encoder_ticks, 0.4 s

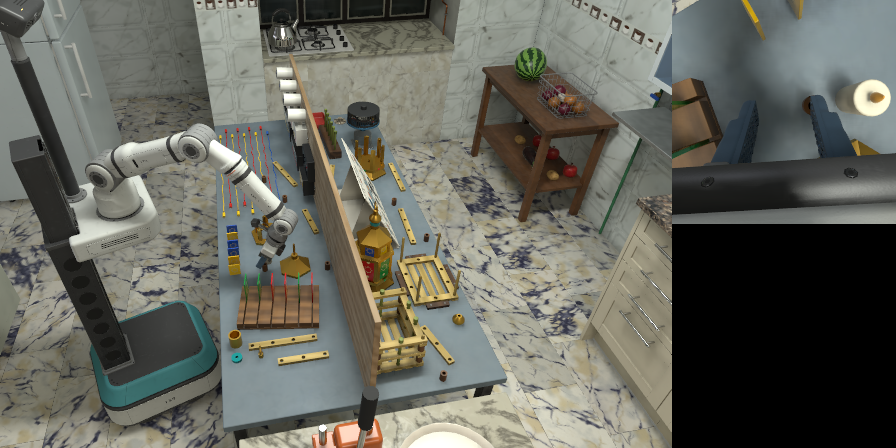R joints 44 60 79 0 67 -1, 445 -371 78, -33 31 -89, 68 73 0, 42. Torso joints 600. Base. Camera 22 -1674 1369, 37 67 -64, 88 -48 0
2547,2736,2947,2044,2816,2037,42,600,0,0,2048

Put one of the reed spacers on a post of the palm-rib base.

2566,2732,2958,2112,2805,2134,42,600,0,0,2048
